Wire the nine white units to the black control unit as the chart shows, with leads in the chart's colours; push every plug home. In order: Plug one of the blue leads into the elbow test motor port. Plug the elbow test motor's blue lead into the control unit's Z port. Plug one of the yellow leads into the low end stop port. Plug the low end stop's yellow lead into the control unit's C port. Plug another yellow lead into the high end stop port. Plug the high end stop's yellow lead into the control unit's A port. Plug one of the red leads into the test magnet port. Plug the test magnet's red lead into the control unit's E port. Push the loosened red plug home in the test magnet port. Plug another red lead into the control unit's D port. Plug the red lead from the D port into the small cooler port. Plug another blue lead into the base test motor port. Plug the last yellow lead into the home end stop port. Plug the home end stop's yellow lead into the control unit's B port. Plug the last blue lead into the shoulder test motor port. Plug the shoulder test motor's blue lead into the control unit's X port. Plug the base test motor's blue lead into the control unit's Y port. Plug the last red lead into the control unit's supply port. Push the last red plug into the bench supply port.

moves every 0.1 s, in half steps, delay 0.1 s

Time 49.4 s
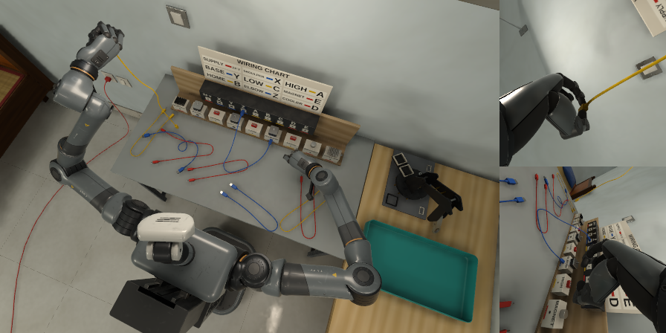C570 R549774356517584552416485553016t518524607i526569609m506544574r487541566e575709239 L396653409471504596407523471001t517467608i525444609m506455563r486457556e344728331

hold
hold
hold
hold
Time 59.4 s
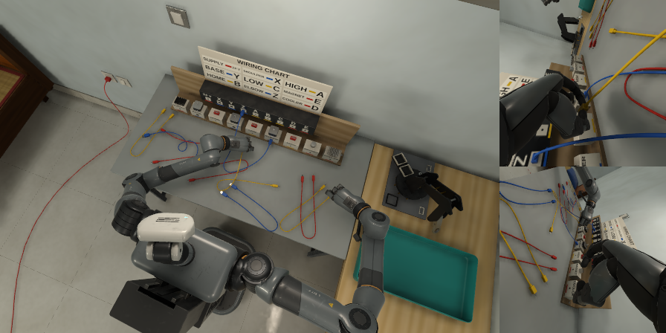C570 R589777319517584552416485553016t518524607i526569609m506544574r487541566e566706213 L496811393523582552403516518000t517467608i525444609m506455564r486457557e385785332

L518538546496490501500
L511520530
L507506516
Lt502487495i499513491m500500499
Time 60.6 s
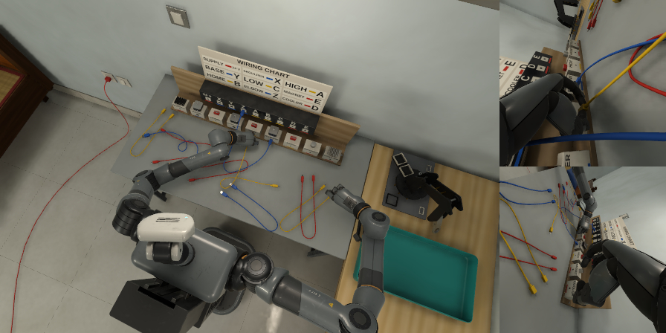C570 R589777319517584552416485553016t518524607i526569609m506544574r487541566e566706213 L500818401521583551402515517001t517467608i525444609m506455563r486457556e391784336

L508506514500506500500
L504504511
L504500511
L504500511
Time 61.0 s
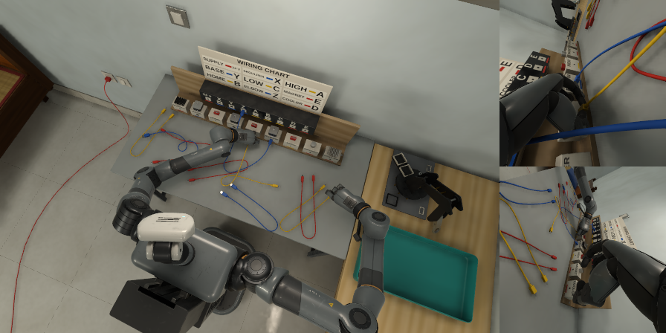C570 R589777319517584552416485553016t518524607i526569609m506544574r487541566e566706213 L501819404522583551403514519001t517467608i525444609m506455563r486457556e392782338

L504498511504500499500m500500501r500501501
L504500511509500497500
L503500507513500494500
L501500504517500493500t502489496i499511493
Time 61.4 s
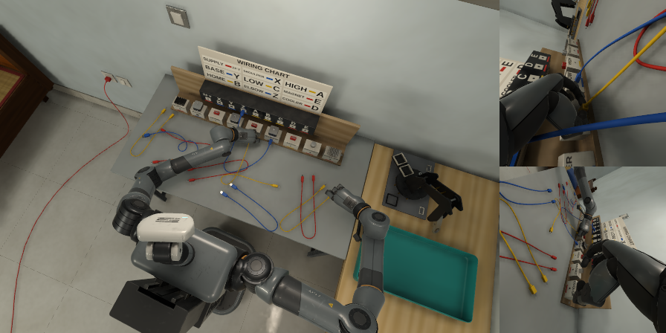C570 R589777319517584552416485553016t518524607i526569609m506544574r487541566e566706213 L502818406524580555403515520001t517467608i525445609m506455564r486457557e393783337

L500500502522500492500t502487495i499512492
L500500502522500492500t502486494i499514491
L500500502517500493500t503484492i499515489
L500500502511500496500t503482492i499517488
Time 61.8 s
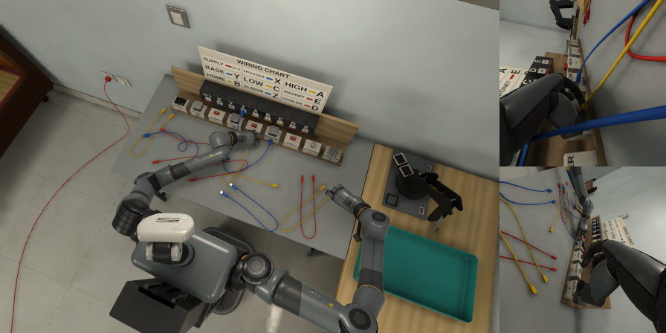C570 R589777319517584552416485553016t518524607i526569609m506544574r487541566e566706213 L502818406528570566404517522001t517467608i525445609m506455564r486458557e392787332

L502500502507500497500
hold
hold
L501498504t503482490i499516489
L503498507
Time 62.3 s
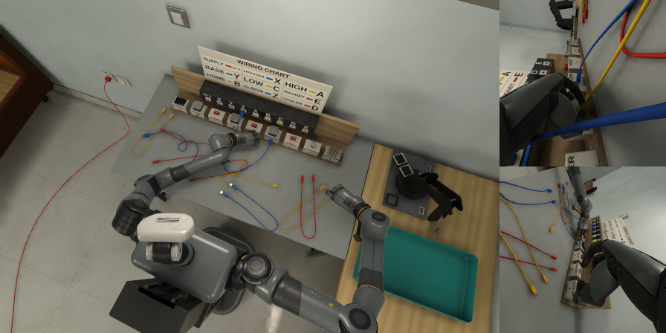C570 R589777319517584552416485553016t518524607i526569609m506544574r487541566e566706213 L502818406529568568404518523000t517467608i525445609m506455564r486458557e392788331

L504498513
L507496519
L508496524
L508498524
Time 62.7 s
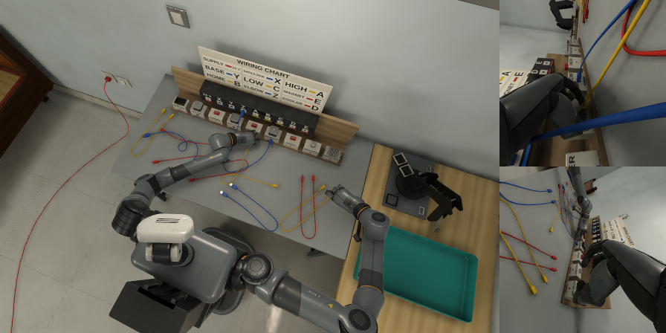C570 R589777319517584552416485553016t518524607i526569609m506544574r487541566e566706213 L503818407529568568404518523001t517467607i525445609m506455564r486458557e393787333

L507498517
hold
hold
R486510510500510500500 L501498508t502484493i499514492
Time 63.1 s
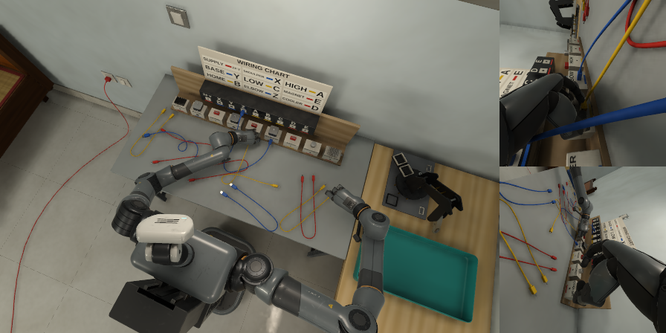C570 R589777319517584552416485553016t518524607i526569609m506544574r487541566e566706213 L503818408529568568404518523001t517467607i525445608m506455564r486458557e393786333

R466520518500522500500 L498498502t501493497i500506497
R445530525500536500500 L498498500t500501500i500500499
R430532530500546500500 Li500499500
R430532526500546500500 L500498498t500502500i500498500
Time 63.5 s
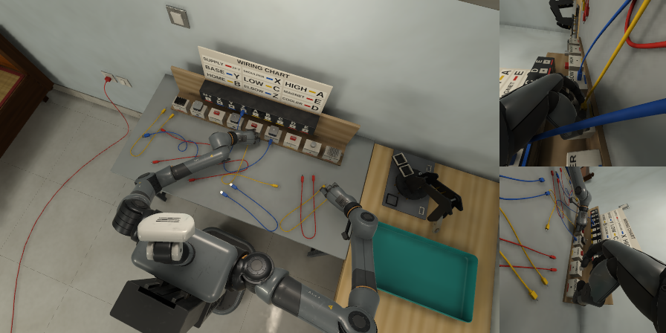C570 R581782323527584547429484568016t518524607i526569609m506544574r487541566e564705210 L503818408529567568404518523002t517468607i525444608m506455564r486458557e392787333

R451524516500534498500 L499500496t500502500i500498500
R466518508498520500500 L499500494t500505500i500495500
R472512509498516500500e506528501 L497500493t500509501i501489500m500501505r500501505
R476512508500516500500e508514510 L497498493t500506501m500502507
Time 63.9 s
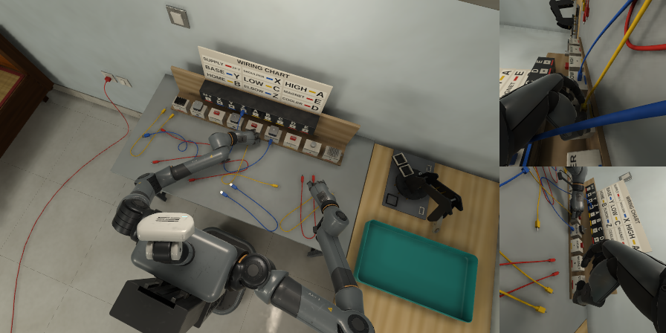C570 R571787326537584539446485583016t518524607i526569609m506544574r487541566e565710209 L503817407529567568404518523008t517472607i525440609m506455564r486458557e392787332

R476512510500516498500e512498522 L497500493t501502500m500501508r500501505
R474514510500514500500e513488529 L499500494m500500506r500501505
R474512512502514500500 L499500496r500501505
R476512510502516500500 L497498495m500500502
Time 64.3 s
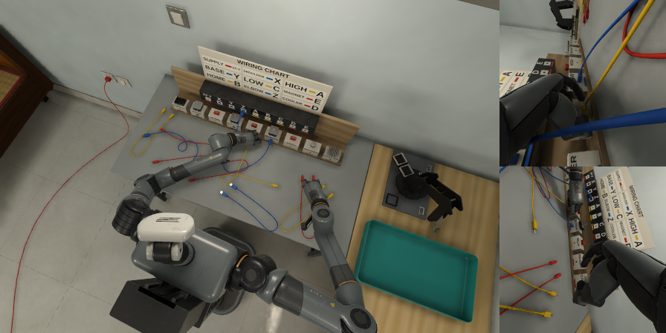C570 R566789328542584535456485588016t518524607i526569609m506544574r487541566e568709215 L502818405529568568404518523015t518476608i526432609m506457573r487459564e391787331

R476510510500516500500 L497498493m500500501
R458520517500526502500e524496563 L492496478
R432534531500544500500e540508621 L482494454
R414546538498558500500e543534672 L474492439
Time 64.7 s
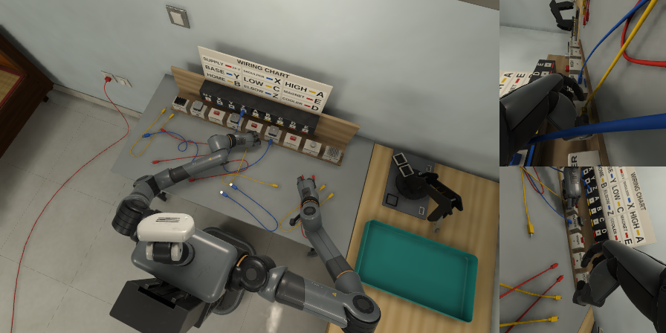C570 R559793331547584528472484595016t518524607i526569609m506544574r487541566e573708230 L501817402529567568404518523015t518476608i526432609m506457574r487460566e388790328

R406548538498562498500e529564694 L471490432
R404548538500562498500 L472490430
R411552535500558498500 L472480430
R415558534498554498500 L473462432
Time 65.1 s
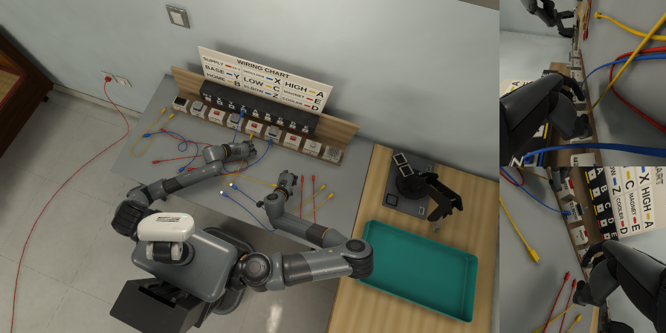C570 R540803339554584505516484597016t518524607i526569609m506544574r487541566e573724270 L495815387529567568404518523015t518476608i526432609m506457574r487460566e380793317

R435562525498542498500e438580621 L475440447498500502500
R463562514500522498500e456558567 L473420467
R487546506500508500500 L459412493493500503500
R498522500 L438414516487500504500e452456540
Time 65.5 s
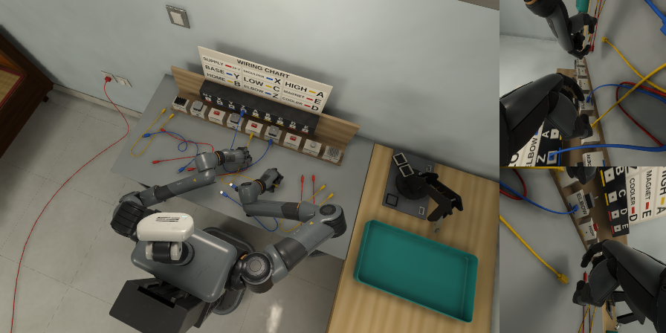C570 R529816343554584491540484590016t518524607i526569609m506544574r487541566e564737287 L489801377529568567404518523015t518476608i526432609m506457574r487460566e373791316

L421418535483500505500e441438545
L409428547481500507500e436426544
L404434552480500509500e437424536
L408438551480500509500
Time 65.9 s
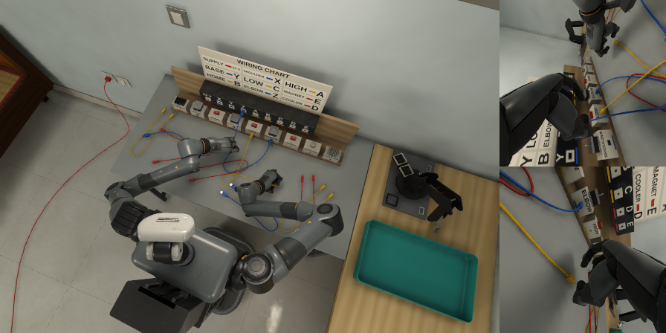C570 R529818343554584490541485590016t518524607i526569609m506544574r487541566e564737287 L471785384525577558403516520015t518476608i526432609m506457574r487460566e360776324

R500500500 L426446540483500505500
L450462528489500504500
L471478515493500503500
hold
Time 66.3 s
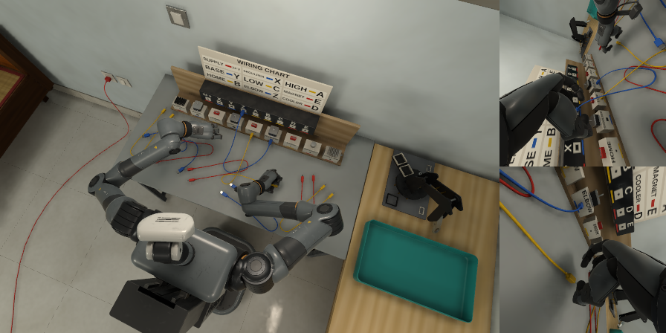C570 R529818343554584490540485590016t518524607i526569609m506544574r487541566e564737287 L457775391523583550403515519015t518476608i526432609m506457574r487460566e354768327

hold
hold
R500502500
R500506500
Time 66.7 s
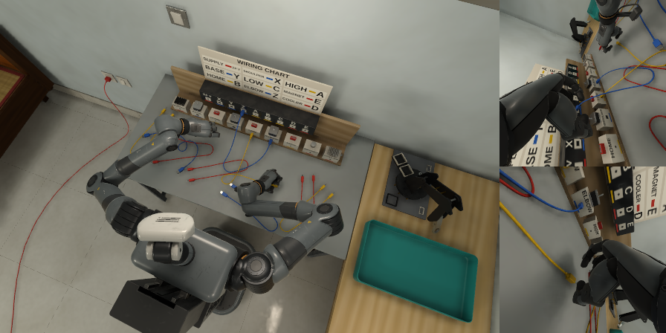C570 R529818343553584490540485590016t518524607i526569609m506544574r487541566e564737287 L456775391522584550403515519015t518476608i526432609m506457574r487460566e354768327

R500514498500502500500
R502526498
R502532498500502500500t500502501i500497500
R502528498500502500500t500505501i500495500
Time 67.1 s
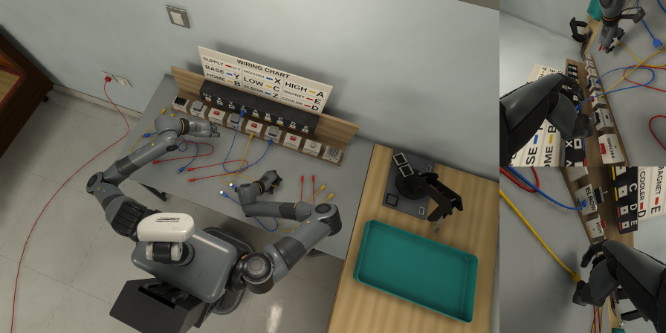C570 R529823342553584490542485590015t518524607i526568609m506544574r487541566e563740288 L456775391522584550403515519015t518476608i526432609m506457574r487460566e354768327

R500520498t500504500i500495500
R500510498t500503500i500495500
Rt500502500i499495500
Ri499495500
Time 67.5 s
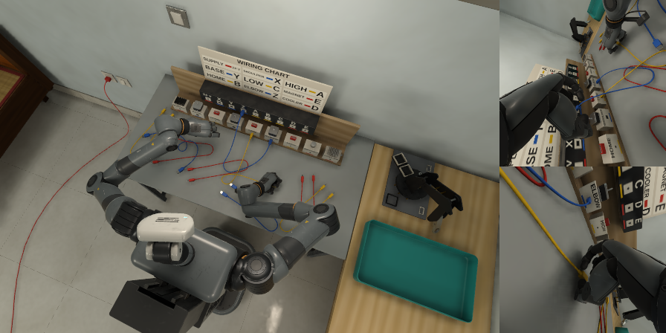C570 R529825342553584489542485589007t517529608i525562609m506544574r487541566e562742288 L456774391522584550403515519015t518476608i526432609m506457574r487460566e354767327

Rt500502500i499495500
Rt500503500i499495500
R500502498t500503500i499495500
Rt500504500i499495500
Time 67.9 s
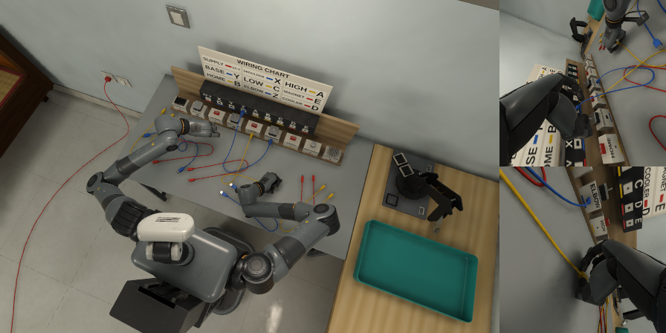C570 R529825342553584490542484589002t517531608i525556609m506544574r487541566e562742288 L456775391522584550403515519015t518476608i526432609m506457574r487460566e354768327

Rt501502499i500498499
Rt502509495i500493495m500500498r500500498
R500496498t503515492i499487491m500500497r500500497
R500482498t503516492i499486490m500500497
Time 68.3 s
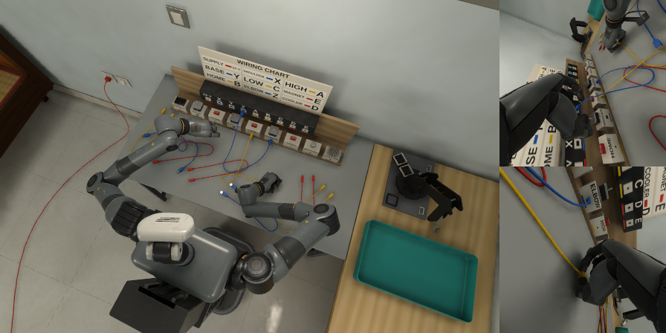C570 R529825342553584489542485589000t517533607i525556608m506544573r487541565e562742288 L456775391522584550403515519015t518476608i526432609m506457574r487460566e354768327

R502456500t502515493i499486491m500500497r500500497e509470497
R499432504500496500500t501510496i499490495m500500497r500500497
R499424516500484498500t501508497i499491496m500500497
R497430528500470500500t502507497i500492496m500500497r500500497 L500500500
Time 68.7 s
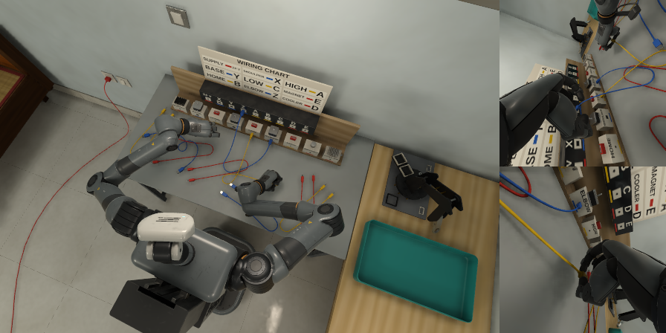C570 R529812344554584492537484591000t516533608i525555609m506544569r487541561e565734286 L456775391522584550403515519015t518476608i526432609m506457574r487460566e354768327

R495444540500458500500t502508496i499491495m500500497
R495458552500446500500t502510495i499490493m500500497r500501497e519444471
R496466556500440500500t502512494i499488492m500500497e518448465
R496466556500438502500t503514493i499487491m500501498r500501498e517452458
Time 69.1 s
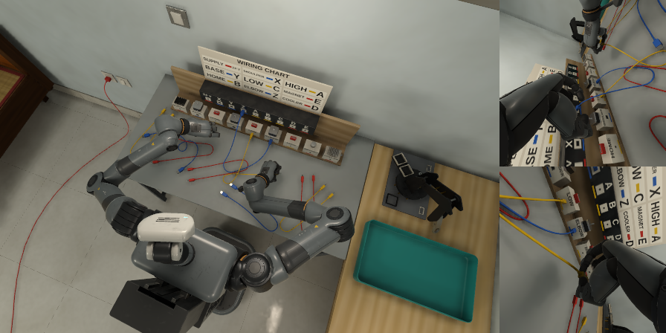C570 R528802355554583512501485599000t517533607i525555609m506544565r487541558e569723280 L456775391522584550403515519015t518476608i526432609m506457574r487460566e354768327

R496466556500438502500t503516492i499486490m500501498r500501499
R498468559500438502500t503517491i499484489r500501499
R498468559502438502500 L500500500
R500468559502438502500
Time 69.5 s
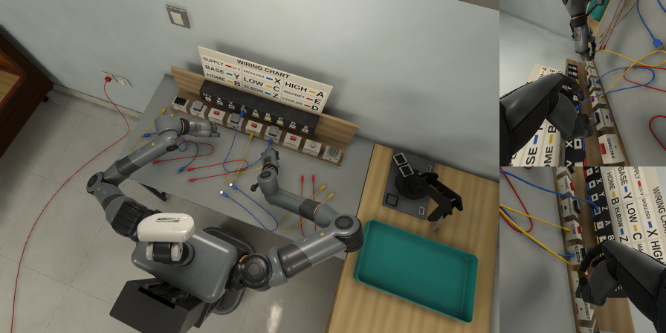C570 R527796366545584532463485592001t517533607i525555609m506545563r486542557e571717274 L456775391522584550403515519015t518476608i526432609m506457574r487460566e354768327

R501466565500438502500
R504466572500440502500
R509470577502448502500
R515478580502458502500
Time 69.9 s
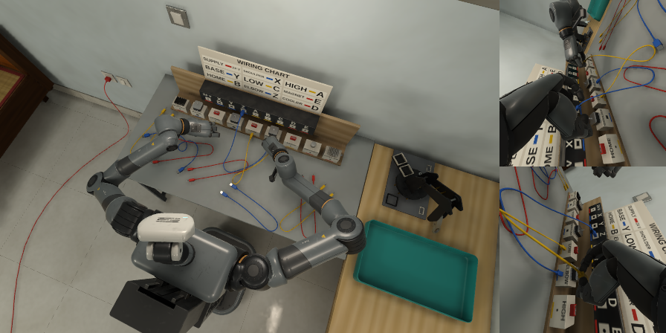C570 R527788383525583549424485563001t516533607i525555609m506545563r486543557e571713274 L456775391522584550403515519015t518476608i526432609m506457574r487460566e354768327

R518486574500472502500
R518492560500488500500
R515496541500496500500
R512498524
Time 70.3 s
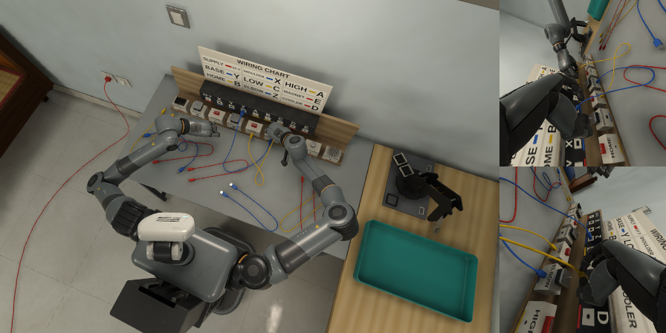C570 R530786396518584552416485553001t516533607i525555609m506545563r486543557e566713283 L456775392522584550403515519015t518476608i526432609m506457574r487460566e354768327

R506498513t503513494i499488492
R503500505t502508497i499492495r500501499
hold
hold
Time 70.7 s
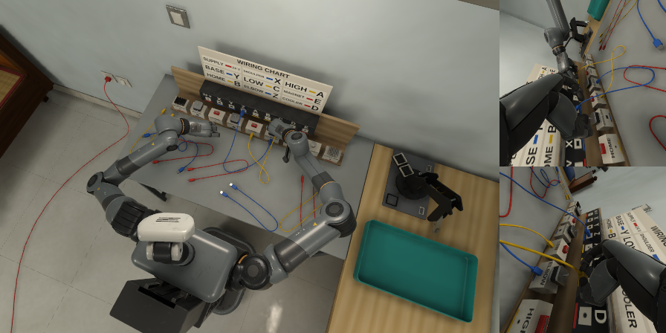C570 R531786398518584552416485553001t516533608i525555609m506545563r486544556e566714284 L456775392522584550403515519015t518476608i526432609m506457574r487460566e354768327

hold
R500502502
R499506504
R499508506498500500500
R499508508
R501504508498500500500
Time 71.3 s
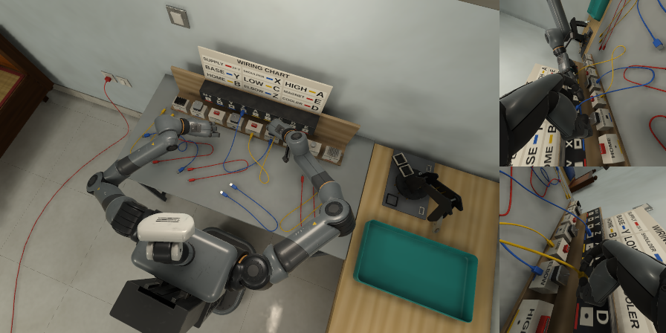C570 R531787399518584551416485553001t516533608i525555609m506545563r486544556e565714286 L456775392522584550403515519015t518476608i526432609m506457574r487460566e354768327

R501502506
R503500509
R504500511
R506500511504500499500
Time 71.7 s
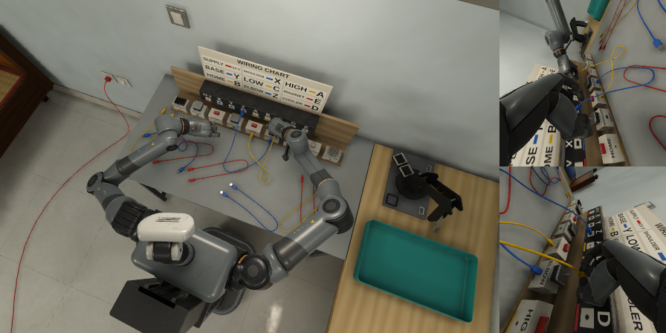C570 R531788401518584551416486553001t516533608i525555609m506545563r486544556e564715288 L456775391522584550403515519015t518476608i526432609m506457574r487460566e354768327

R505500509509500497500
R501500504513500494500
R502500502517500493500t503509496i499490494r500499501
R502500500521500494500t502508497i499491495
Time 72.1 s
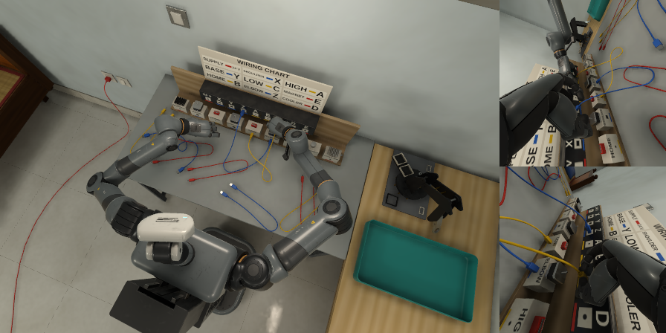C570 R531788402520580557416485552001t517532608i525555609m506545563r486544556e566721285 L456774391522584550403515519015t518476608i526432609m506457574r487460566e354768327

R502500500519500493500
R502500500515500495500i500492495
R502498502511500496500i499491494
Rt502510495i499490493
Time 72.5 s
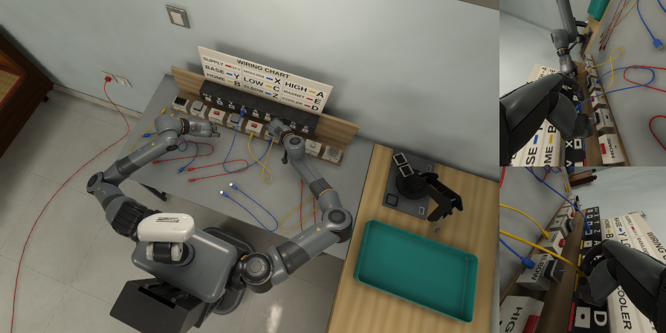C570 R532788402524571566415482550001t517532608i525555609m506545563r486543557e569731280 L456774391522584550403515519015t518476608i526432609m506457574r487460566e354768327

Rt502512495i499488492
Rt503514494i499487491
R502500500t503516493i499485490
Rt503517491i499484489
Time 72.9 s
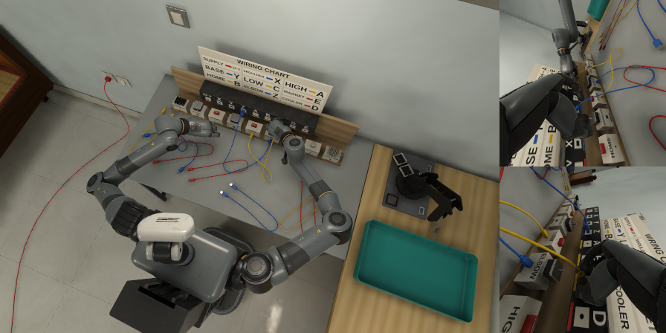C570 R532788403524570567415482550001t517532608i525555609m506545563r486543557e569731280 L456775392522584550403515519015t518476608i526432609m506457574r487460566e354768327

R504500503
R505500507
R508498514
R511498518
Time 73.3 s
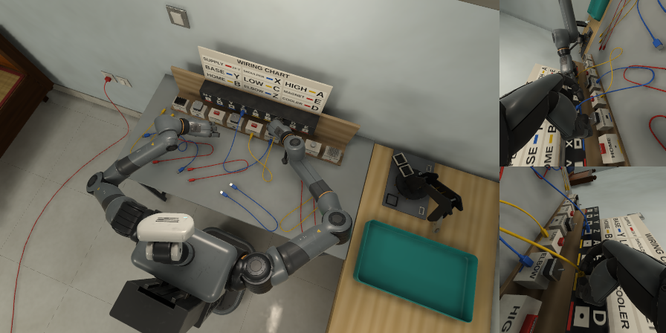C570 R532788403524570567415482549001t517533608i525555609m506545563r486543557e569731281 L456774391522584550403515519015t518476608i526432609m506457574r487460566e354768327

R513498519
R513500519
hold
R510500510
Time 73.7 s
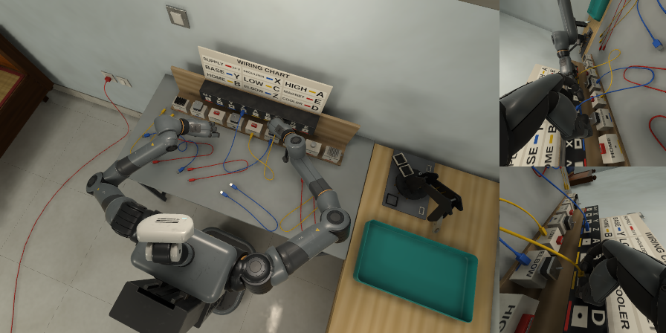C570 R533787405523570567415482549001t517532607i525555609m506545563r486543557e568731282 L456774391522584550403515519015t518476608i526432609m506457574r487460566e354768327

hold
hold
R508500503t501509496i499492495
R506500499t500501500i500499500
R504502499t500499500i500501500
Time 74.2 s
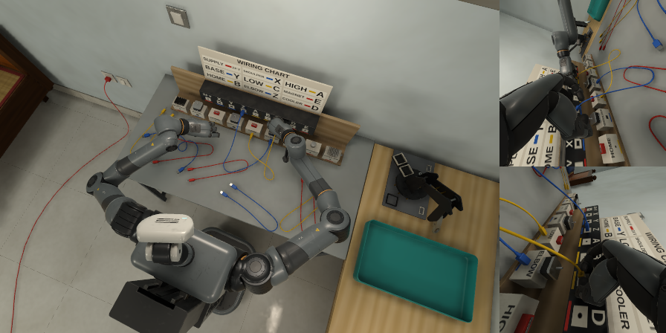C570 R533787405524570567415482549001t517532607i525555609m506545563r486543557e568731281 L456774391522584550403515519015t518476608i526432609m506457574r487460566e354768327

R503498496i500500499
R496488487t500499500i500501500
R492476474t500498500
R496468453500502500500t500493500i501509500m500499503r500499502
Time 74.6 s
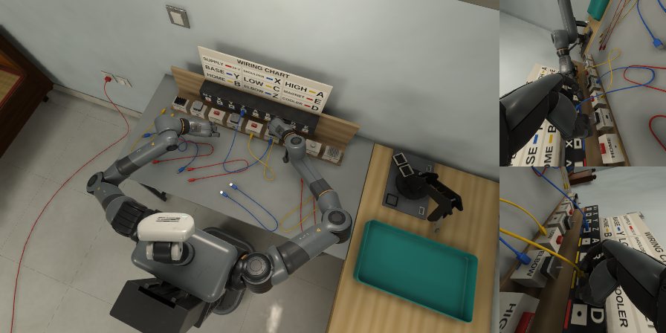C570 R533786403524570567415482550003t517531607i525557609m506545563r486543557e570729279 L456775392522584549403515519015t518476608i526432609m506457574r487460566e354768327

R509468435498506502500t500491500i501513500m500499507r500499505
R536494423495512503500t500494500i501510500m500498507r500499505
R561520419493516503500m500500506r500499506
R576538416493518503500m500500505r500499505
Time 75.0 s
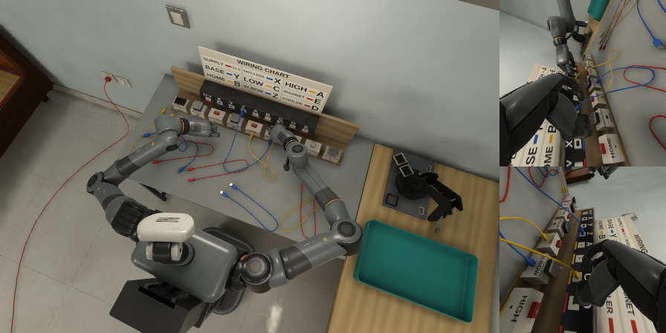C570 R538782389528572564419482555016t517523607i526569609m506543570r487541562e575724265 L456775391523584550403515519015t518476608i526432609m506457574r487460566e354768327

R582540413493518505500m500501504r500499504
R583542411493520505500
R583540411493520505500
R582540413493520505500
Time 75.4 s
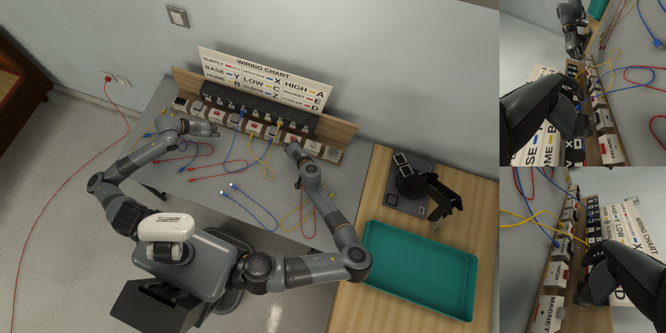C570 R555791370534575556428482567017t517523607i526569609m506544575r487540566e578727245 L456775391522584549403515519015t518476608i526432609m506457574r487460566e354768327

R582540413493520505500
R582542413493520505500
R583542411493520505500
R582542413493520505500
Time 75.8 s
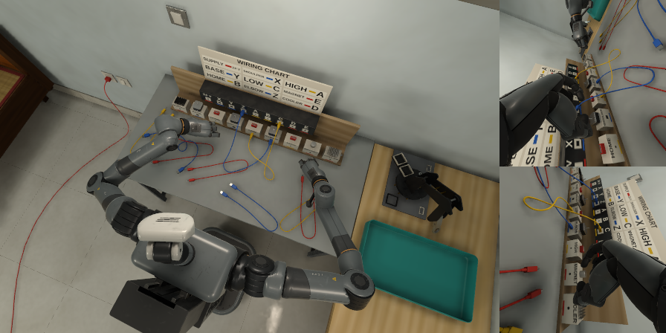C570 R571798353538579548438483577017t517523607i526569609m506544575r487540566e577729232 L456775392522584549403515519015t518476608i526432609m506457574r487460566e354768327

R580540416495518505500
R570542425495516505500
R560548433495516503500
R540554458498510502500
